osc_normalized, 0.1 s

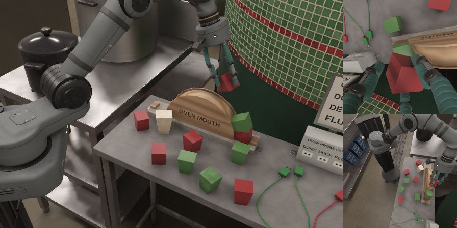R 681 230 268, 35 -23 -91, -92 12 -38, 57. Base. Camera 319 -624 819, 16 77 -62, 98 -18 3

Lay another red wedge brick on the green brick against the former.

[0.081, -0.035, -0.080, -0.071, 0.066, 0.184, 0.28, 0.000, 0.000, 0.000]
